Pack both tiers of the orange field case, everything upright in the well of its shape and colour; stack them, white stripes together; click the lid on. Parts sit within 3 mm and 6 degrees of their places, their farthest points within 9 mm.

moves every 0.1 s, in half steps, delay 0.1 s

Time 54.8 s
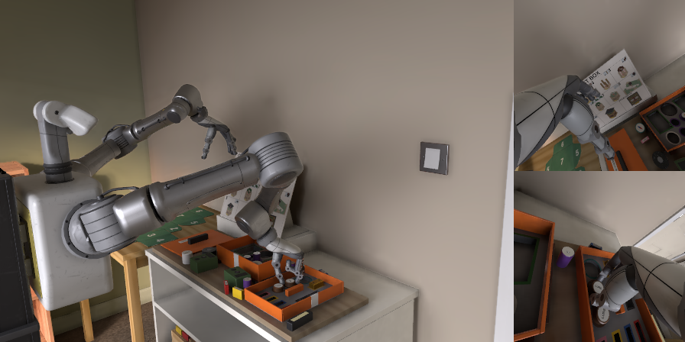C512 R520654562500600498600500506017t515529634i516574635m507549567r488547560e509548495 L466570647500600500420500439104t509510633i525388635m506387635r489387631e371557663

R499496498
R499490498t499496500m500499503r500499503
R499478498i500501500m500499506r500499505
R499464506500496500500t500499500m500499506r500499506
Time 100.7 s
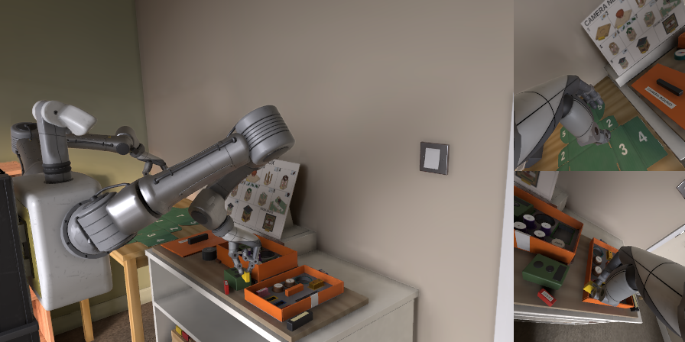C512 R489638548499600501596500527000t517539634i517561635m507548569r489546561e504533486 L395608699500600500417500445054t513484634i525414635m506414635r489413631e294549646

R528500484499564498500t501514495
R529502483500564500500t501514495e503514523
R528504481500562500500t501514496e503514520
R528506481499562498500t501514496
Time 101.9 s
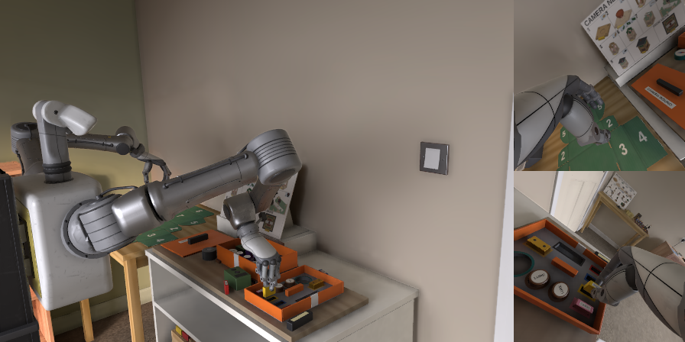C512 R504647540500600500561500421000t517539634i517561636m507549568r488546561e508547495 L395608699500600500417500445054t513484634i525414635m506414635r489413631e294549646

R500504497t500514496
R500500497t500514496
Rt500514495
Rt500514495
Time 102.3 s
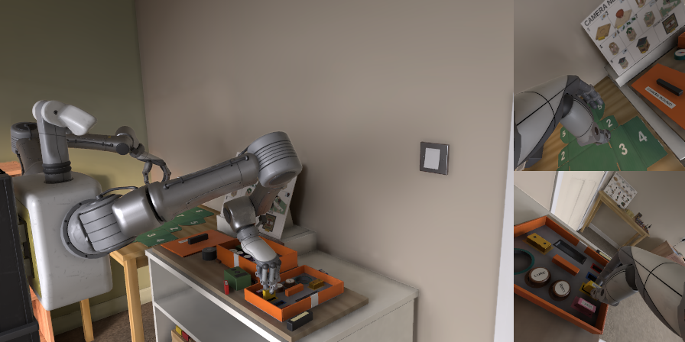C512 R504648540500600500561500421000t517539634i517561636m507549568r488546561e509548496 L395608699500600500417500445054t513484634i525414635m506414635r489413631e294549646

Rt500514495
Rt500514495
R500502497t500514495e498498507
R502504496t500514495
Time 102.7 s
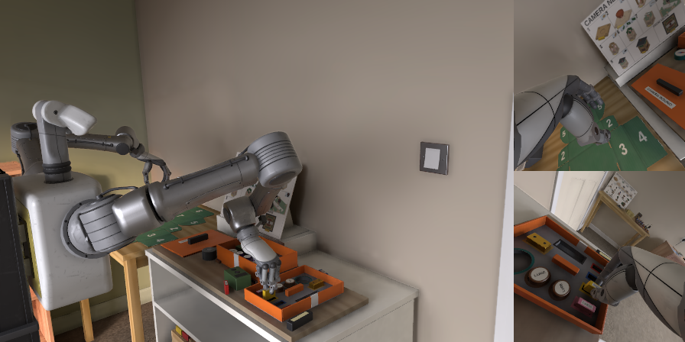C512 R504649540500600500561500421000t517539634i517561636m507549568r488546561e509548496 L395608699500600500417500445054t513484634i525414635m506414635r489413631e294549646

R502506496t500514495
R500506497t500514496
R499508498t500514496
R499510498t500514495
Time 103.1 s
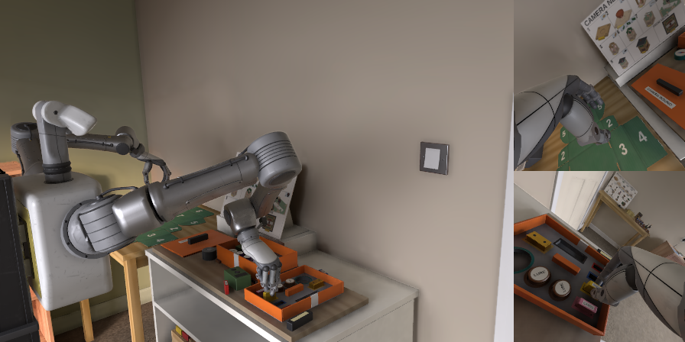C512 R504650539500600500561500421000t517539634i517561636m507549568r488546561e508548496 L395608699500600500417500445054t513484634i525414635m506414635r489413631e294549646

Rt500514495
Rt500514495
Rt500514495
Rt500514495
Rt500510497i502489496
R500504497t500503499i501496499
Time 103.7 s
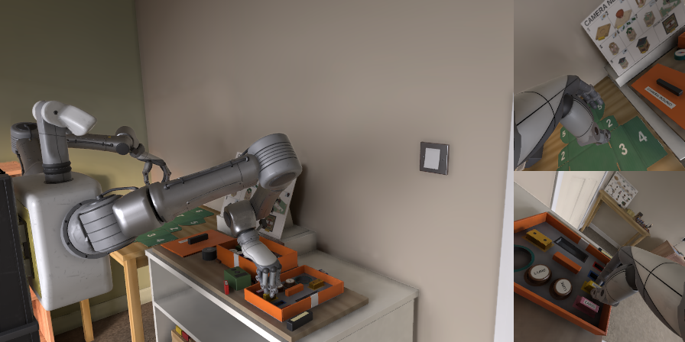C512 R504651539500600500561500421000t517539634i517561636m507549568r488546561e509549497 L395608699500600500417500445054t513484634i525414635m506414635r489413631e294549646

R500508497t500499500i500501500
R499506498
R499502498i500501500
Rt500499500i500501500
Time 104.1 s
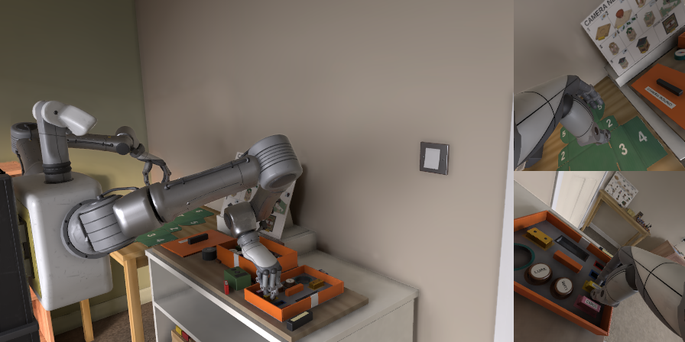C512 R504653540500600500561500421003t516537634i517563636m507549568r488546561e509550497 L395608699500600500417500445054t513484634i525414635m506414635r489413631e294549646

Rt499497500i499503500
R499498496t499495500i499505500m500499503r500499503
R500496497t499497500m500499505r501498506
R500494497i500502500m500499508r501497507
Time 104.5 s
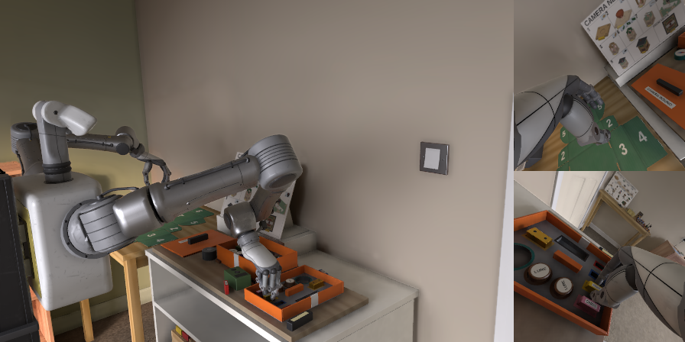C512 R504653539500600500561500421008t516534634i517567636m507548569r488545562e509550497 L395608699500600500417500445054t513484634i525414635m506414635r489413631e294549646

R499490498m499499507r500499506
R499480498m499501504r500500505
R503472500m500500502r500500503
R520466513503504500500m500500502
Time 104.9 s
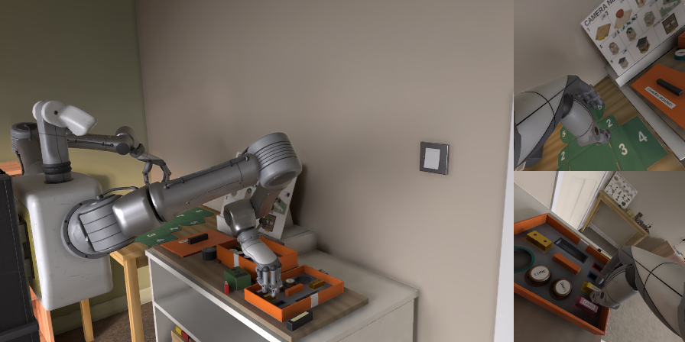C512 R504650540500600500561500421009t516533634i517568636m507547577r489544570e509549497 L395608699500600500417500445054t513484634i525414635m506414635r489413631e294549646

R539466528504508502500t500499500i500501500m500499503r500500501
R561472544505508504500t499496500i499504500m500500502
R575478556505510504500t499493500i500508500m500500502
R580484562505512504500t498490500i499510500
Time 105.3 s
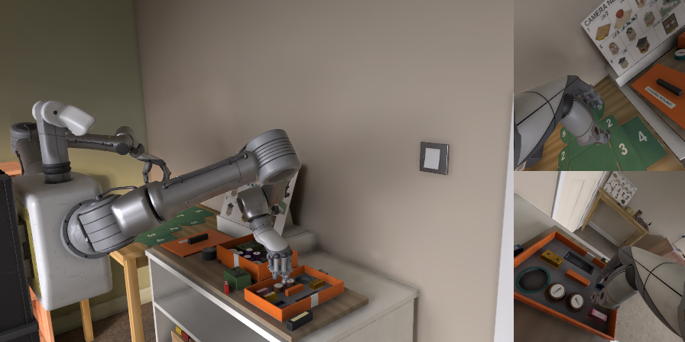C512 R514643547498600503557503418012t515531634i516570636m507547579r489544571e508547496 L395608699500600500417500445054t513484634i525414635m506414635r489413631e294549646

R581490564507512502500t499490500i500510500
R583496563507510502500e495526549
R582500561507510502500
R580506562508510501500
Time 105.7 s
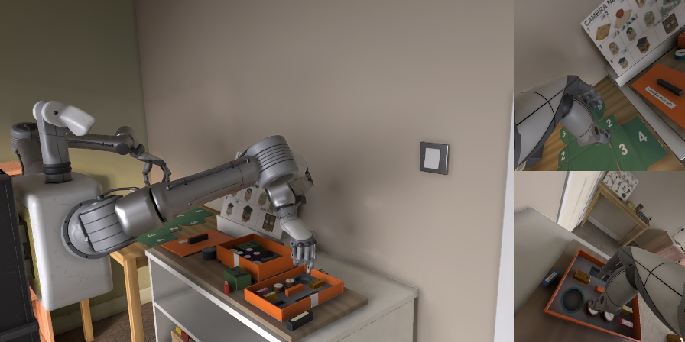C512 R530641560495600506550507414027t514521634i516581636m507547580r489544571e508551504 L395608699500600500417500445054t513484634i525414635m506414635r489413631e294549646

R578512559507510500500
R558524544506508498500
R535534526504506499500
R516532511
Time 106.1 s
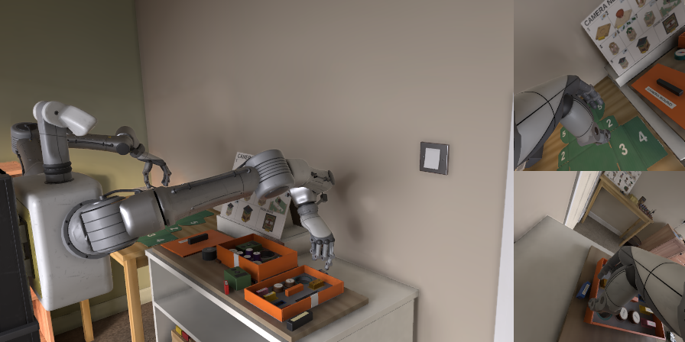C512 R547645573494599510543512411029t513520634i516582636m507547580r489544571e506561516 L395608699500600500417500445054t513484634i525414635m506414635r489413631e294549646

R503522500
R499512496
hold
hold
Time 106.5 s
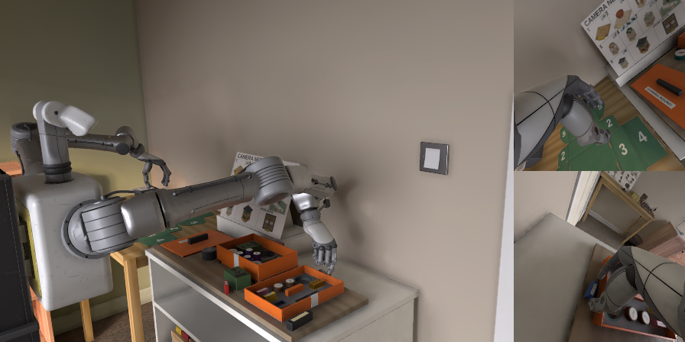C512 R548650574494599511542512410029t513520634i516582636m507547580r489544571e505566518 L395608699500600500417500445054t513484634i525414635m506414635r489413631e294549646

R499500498502500499500
hold
hold
R500506497
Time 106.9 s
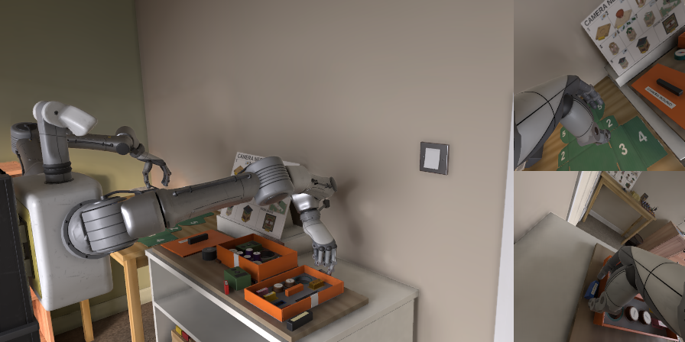C512 R548650574495599511543513410029t513520634i516582636m507547580r489544571e506566518 L395608699500600500417500445054t513484634i525414635m506414635r489413631e294549646

R503516498
R503520498
R500518497t501504500i500497500
R498512497t501507500i500493500
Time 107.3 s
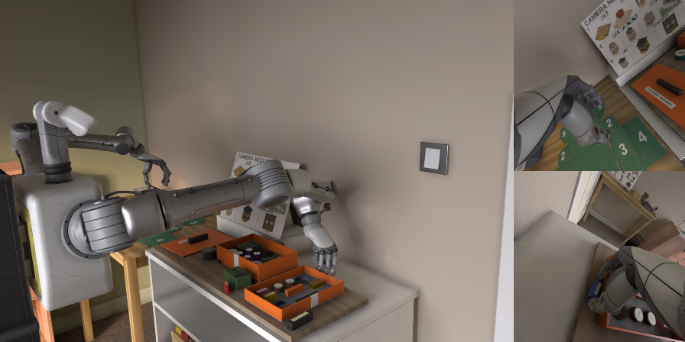C512 R548653574495599511542513410028t513520634i516582636m507547580r489544571e505568519 L395608699500600500417500445054t513484634i525414635m506414635r489413631e294549646

hold
Rt501505500i500493500
Rt500503499i500495499
Rt501508498i501490498m500500498r500500498
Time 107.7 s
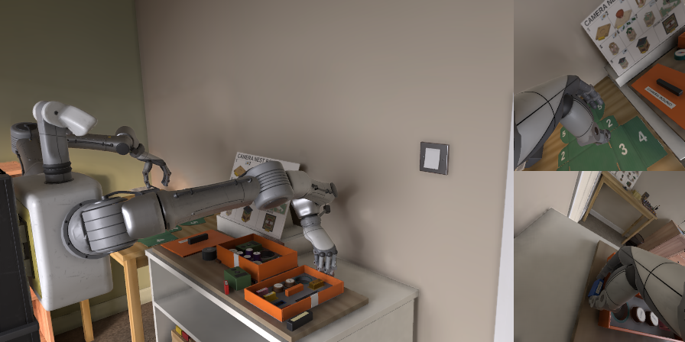C512 R548654574495599511543513410021t514524635i516577636m507547580r489544571e506569519 L395608699500600500417500445054t513484634i525414635m506414635r489413631e294549646

Rt501514497i502486496m500500496r500500497
Rt501516496i502485496r500500497
R500496497t501516496m500500497r500500497
R500486497t501516496m500500497r500500497
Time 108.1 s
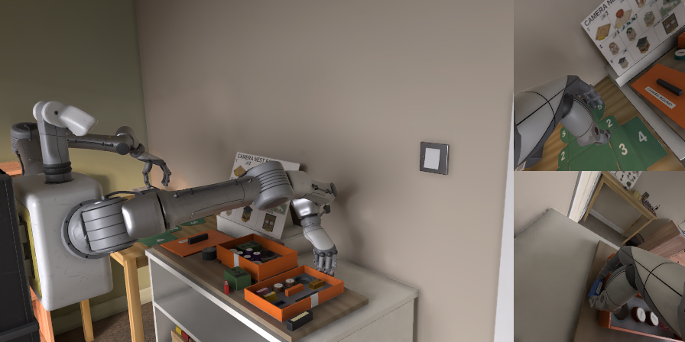C512 R548654574495599511543513410020t514525634i517575635m507547577r489544568e506569519 L395608699500600500417500445054t513484634i525414635m506414635r489413631e294549646

R498472497t501515497i501485496m500500497r500500497
R498450497t501515497m500500497r500500497
R495436494500496500500t501515497m500500497r500501497
R481440479500476500500t501515497m500500497r500501497
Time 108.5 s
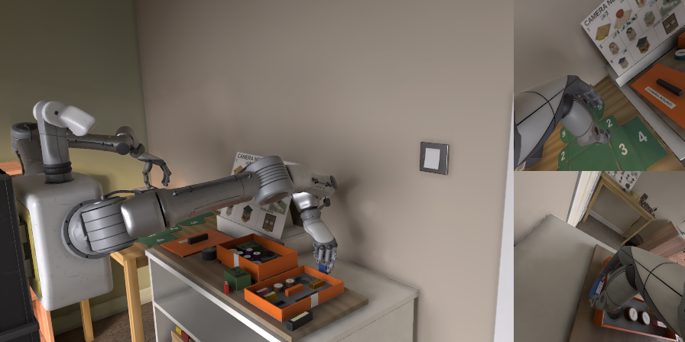C512 R548647574495599512543513411020t514525634i516575635m507547573r489544565e506565518 L395608699500600500417500445054t513484634i525414635m506414635r489413631e294549646

R468456461500454500500t501515497m500500497r500501497
R460472450500442500500t501516497m500501497r500501498
R454486447498438501500t501516497r500501498
R453496448498438501500t501516497m500501498r500502499
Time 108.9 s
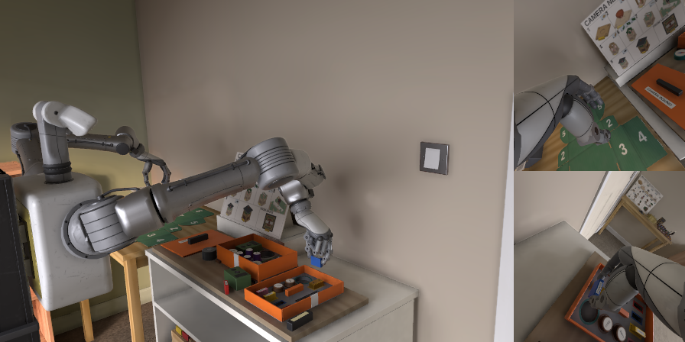C512 R541639566492599509571512431020t514525634i516575635m507548569r489545561e508552504 L395608699500600500417500445054t513484634i525414635m506414635r489413631e294549646

R453500448498436501500t501515497m500501499e504466422
R453500448500436503500t501515497e501470422
R452502446500438503500t500515496
R452504446500438500500t500516496
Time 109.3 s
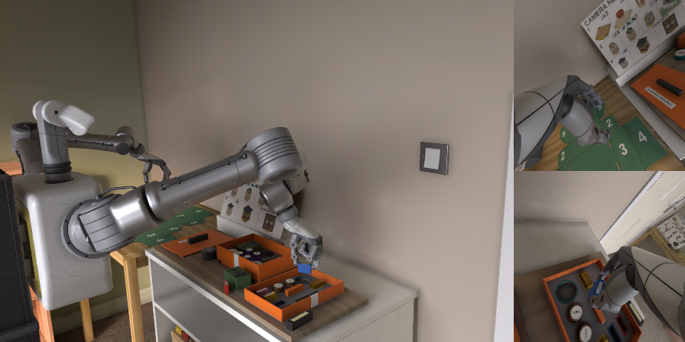C512 R530639555489599504595512472021t514525634i516575635m507549568r489547560e508544487 L395608699500600500417500445054t513484634i525414635m506414635r489413631e294549646

R453508448500436500500t500516496
R454510447500436503500t500515497
R452512446500438503500t500515497
R452514446501438502500t500515497e485502418
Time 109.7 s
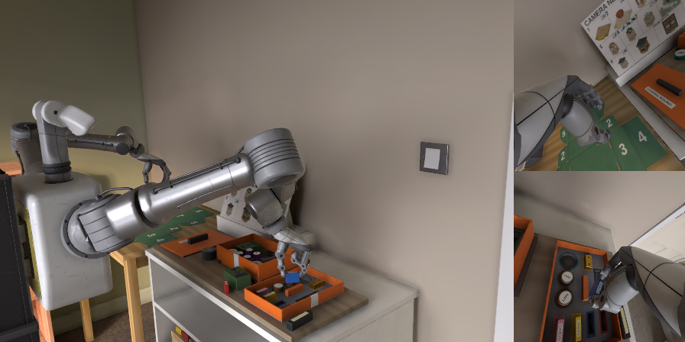C512 R520641544488599498597512519021t514525634i516575635m507549568r489547560e507542468 L395608699500600500417500445054t513484634i525414635m506414635r489413631e294549646

R454518449501440502500t500516497
R463522458500450500500t500516496
R473528468500464500500t500516496
R485526484500480503500t500515496
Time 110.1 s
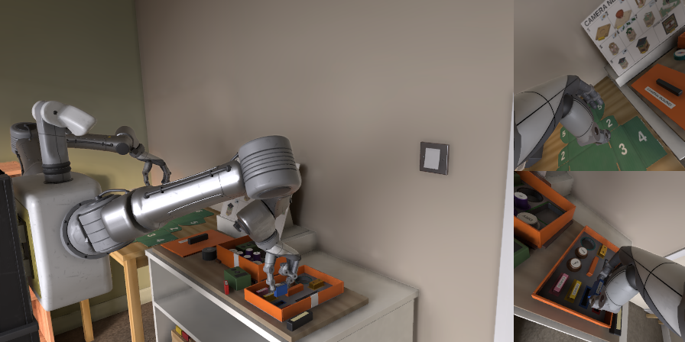C512 R511645534491599493582511557021t514525634i516575635m507549568r489547560e504544452 L395608698500600500417500445054t513484634i525414635m506414635r489413631e294549646

R495520494t500515497
R499512498t500515497
Rt500515497
Rt500516497
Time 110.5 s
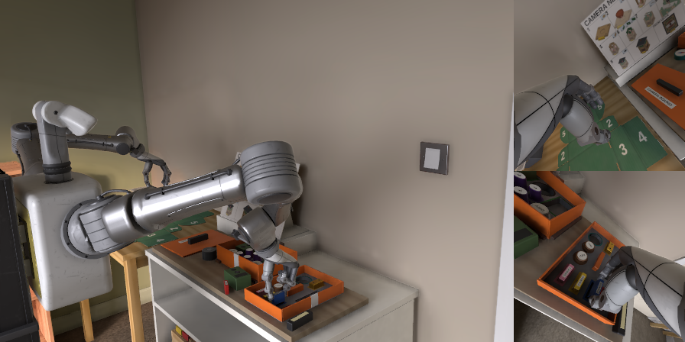C512 R510649533490599492578513561021t514525634i516575635m507549568r489547560e504546450 L395608699500600500417500445054t513484634i525414635m506414635r489413631e294549646

Rt499516496
R500500497t499516496
Rt499515496
Rt499515497
Rt499515497
R497498500t499515497
R496500501502500499500t499516496
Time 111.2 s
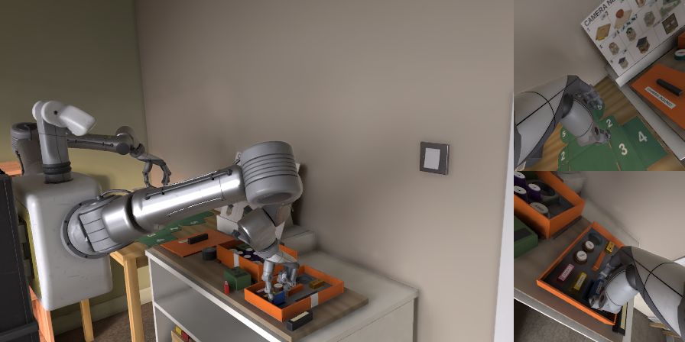C512 R510649533490599492578513561021t514525634i516575635m507549568r489547560e504546450 L395608699500600500417500445054t513484634i525414635m506414635r489413631e294549646

R494500499502498499500t499516496
R496502498t499516496
R499504498t499515497i503485497
R499506498t499515497
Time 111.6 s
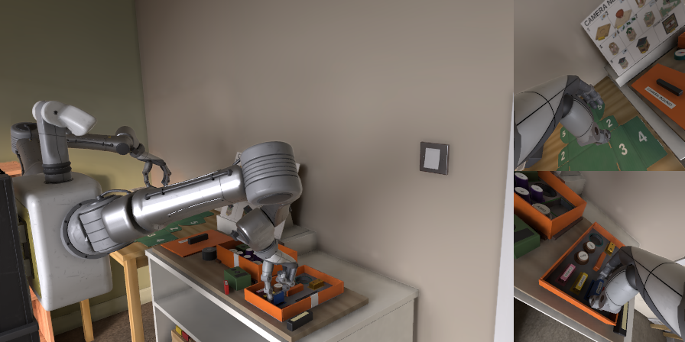C512 R509650534490599493578512562020t514525634i516575635m507549568r489547560e505546450 L395608699500600500417500445054t513484634i525414635m506414635r489413631e294549646

R499510498t498515496
R499512498t498515496
R499508498t498515496
R499502498t498515497
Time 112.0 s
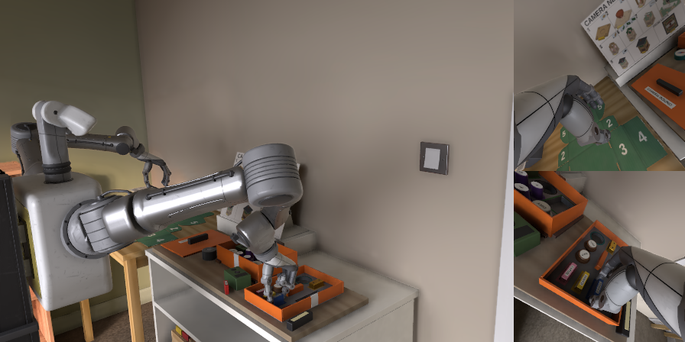C512 R509652534490599493578512562020t514525634i517575636m507549568r489547560e505547451 L395608699500600500417500445054t513484634i525414635m506414635r489413631e294549646

Rt498515497
Rt498515497
Rt498515496
R498500497503502500500t499508498i500492498
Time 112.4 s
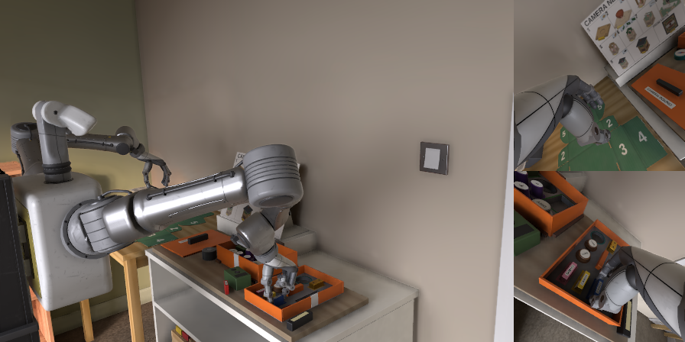C512 R509652534490599493578512562021t514525634i517575636m507549568r489547560e506548452 L395608699500600500417500445054t513484634i525414635m506414635r489413631e294549646

R499500496506504501500t500499500i500499500
R500500497506504501500i500501500
hold
Rt500499500i500501500
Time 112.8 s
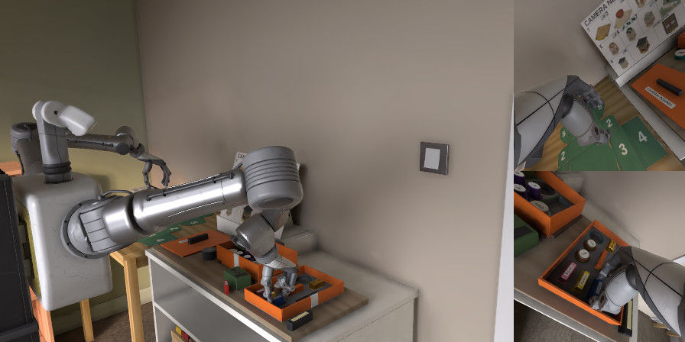C512 R509653533490599496579511560023t514524634i517576636m507549568r489547560e505548450 L395608699500600500417500445054t513484634i525414635m506414635r489413631e294549646

R500498500
Rt499495500i500505500m500500501
R502496499m500499506r500498505
R502494499t500497500m500498508
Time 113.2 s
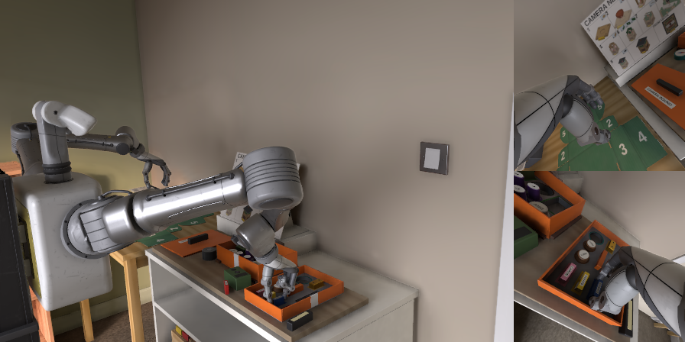C512 R509653534490599496579511560025t514522634i517578636m507549568r489547560e505548450 L395608699500600500417500445054t513484634i525414635m506414635r489413631e294549646

R499492498i500501500m500498508r500499506
R499486498m500500506r500499506
R499478498t500501500m500500504
R502472493r500499504
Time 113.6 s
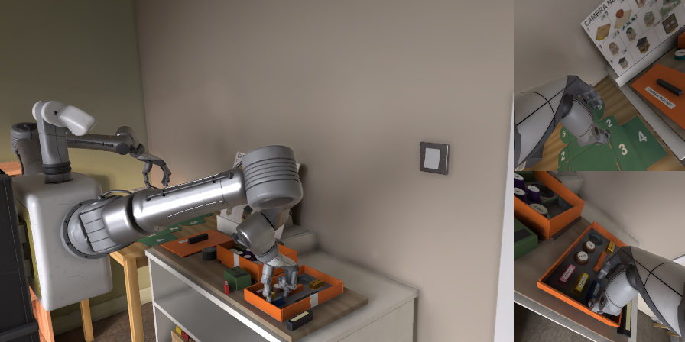C512 R510651534490599496579510560029t513519634i517582636m507547577r489545567e505548450 L395608699500600500417500445054t513484634i525414635m506414635r489413631e294549646

R508468484m500500502r500499502e486482478
R513470475500498497500t499497500i499503499
R517478469504496495500t499493500i500506500
R518486464504496495500t498490500i499509500
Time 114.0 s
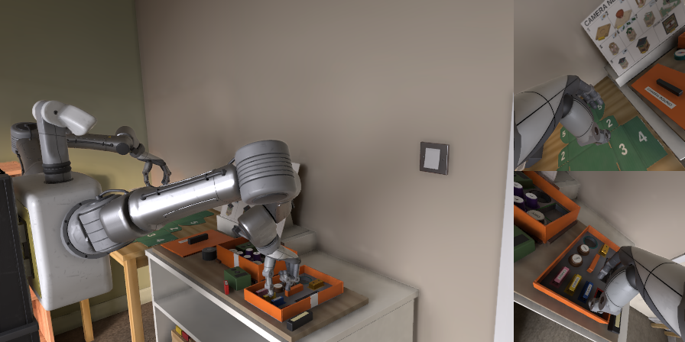C512 R511645531491600496579510561029t514520634i517583636m507547580r489543571e502544444 L395608699500600500417500445054t513484634i525414635m506414635r489413631e294549646

R521492461502496496500t498489500i500511500
R521496461502494496500t498489500i500511500
R523502460502494493500t498489500i500511500
R521504461502496493500t499491500i500508500
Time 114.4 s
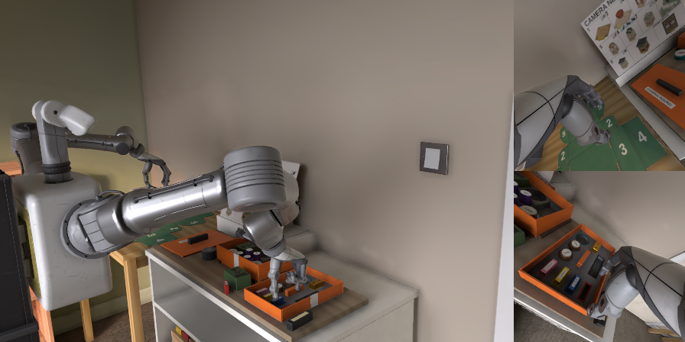C512 R516643524494600498577506564048t511507634i516595636m507547580r489543571e497545434 L395608699500600500417500445054t513484634i525414635m506414635r489413631e294549646

R519508463504496495500
R519516465502496496500
R517524469502496496500
R511524479
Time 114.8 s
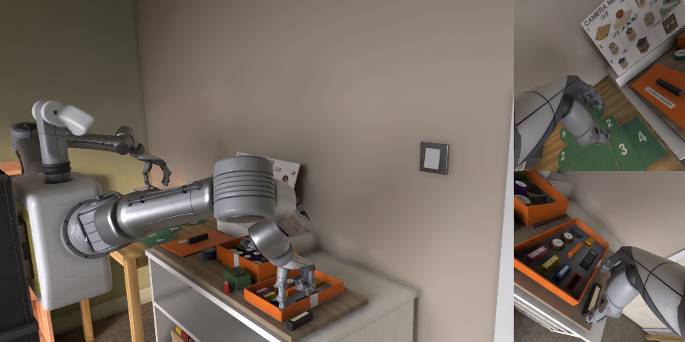C512 R521645516499600500575501566061t510498634i516603636m507547580r489543571e493548426 L395608698500600500417500445054t513484634i525414635m506414635r489413631e294549646

R504520489
R499514496
R499508498
hold
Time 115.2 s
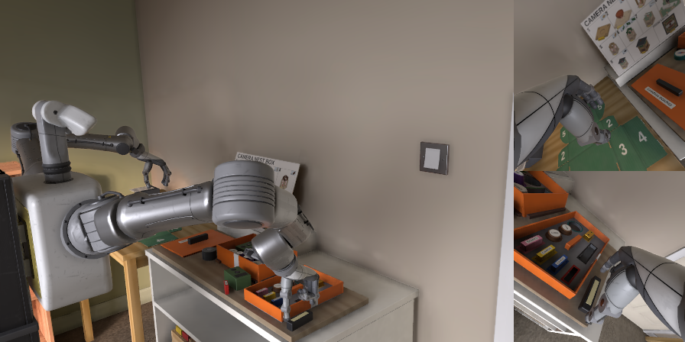C512 R522650513500600500574500567061t510498634i516603636m507547580r489543571e493549425 L395608699500600500417500445054t513484634i525414635m506414635r489413631e294549646

hold
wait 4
R497498500
hold
hold
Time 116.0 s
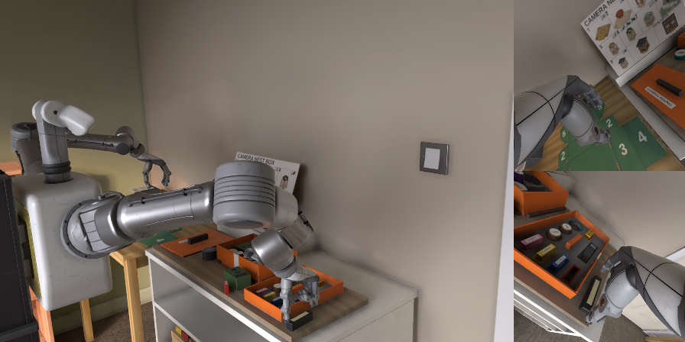C512 R522650513500600500574500567061t510498634i516603636m507547580r489543571e493549426 L395608699500600500417500445054t513484634i525414635m506414635r489413631e294549646

hold
R499510498500502497500
R497518500e513500520
R497520500500502500500e513502520
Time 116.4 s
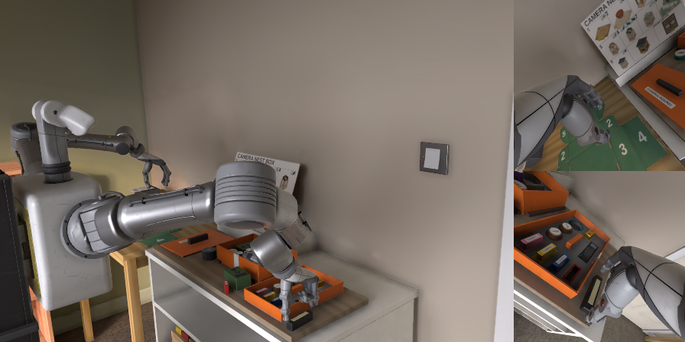C512 R522652513501600501575499566061t510498634i516603636m507547580r489543571e493550426 L395608698500600500417500445054t513484634i525414635m506414635r489413631e294549646

R499518498
R499512498t500503500i500496500
R500504497
Rt500503500
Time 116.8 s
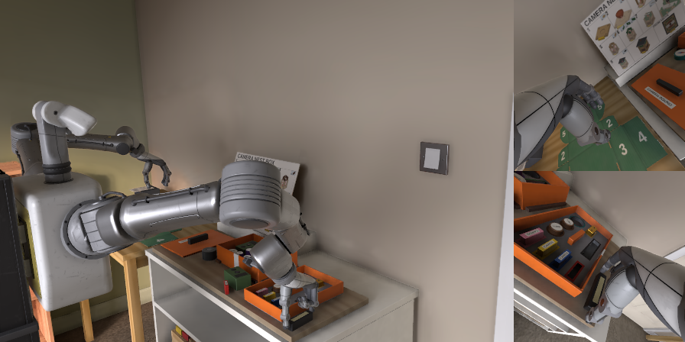C512 R522655514500600500575500566060t510499634i516602636m507547580r489543571e495550429 L395608699500600500417500445054t513484634i525414635m506414635r489413631e294549646

Rt500503500i500497500
Ri500497500
Rt500503500i500497500
Rt500501500i500499500
R499496498t500508500i500492500m500500498r500500498
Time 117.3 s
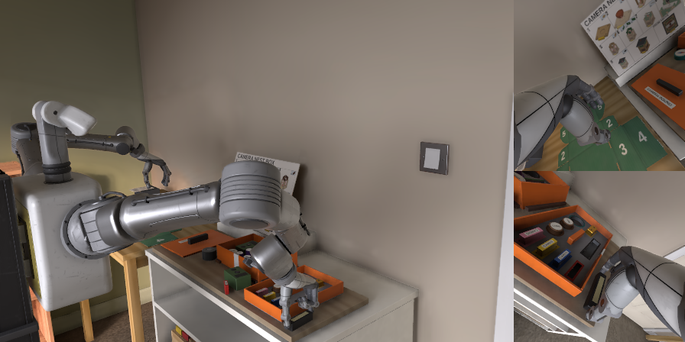C512 R522655513500600500575499566054t511502634i516597636m507547580r489543571e495550429 L395608699500600500417500445054t513484634i525414635m506414635r489413631e294549646

R499488498t500515500i501485500m500500496r500500497
R497476500t500517500i501483500r500500497
R498458501t500519500i501482500m500500497r500500497
R502444506t501519500m500500497r500500497
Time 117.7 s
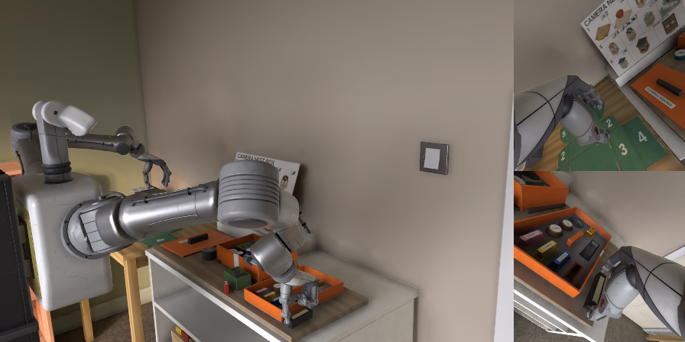C512 R522653513500600500575499566051t511504634i516596636m507547577r489543569e494550427 L395608699500600500417500445054t513484634i525414635m506414635r489413631e294549646

R511446532500502500500t501519500m500500497r500500497
R520456560500504500500t501518499m500500497r500500497
R526472578500506500500t501518499m500500497r500501497e540480575
R529488584500506500500t500518499m500500497r500501497e543484590
